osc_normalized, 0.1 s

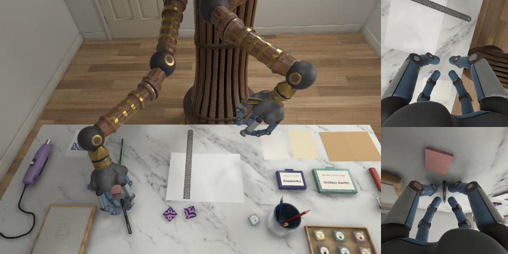R 997 -418 26, 46 20 -86, 22 92 33, 32, tips 0 -26 178, 26 0 179, 0 26 179, -26 0 179. L 725 49 146, -2 -42 -91, -48 -79 38, 40, tips 0 30 179, 30 0 179, 0 -30 179, -30 0 179. Camera 1258 -102 852, -60 -7 -80, -5 100 -6

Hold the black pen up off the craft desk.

[0.000, 0.000, 0.000, 0.000, 0.000, 0.000, 0.83, 0.000, 0.035, -0.004, -0.034, -0.001, -0.002, 0.000, -0.029, 0.000, 0.029, 0.000, 0.000, 0.000, 0.000, 0.000, 0.000, 0.000, 0.000, 0.59, 0.000, 0.000, 0.000, 0.000, 0.000, 0.000, 0.000, 0.000, 0.000, 0.000, 0.000, 0.000]
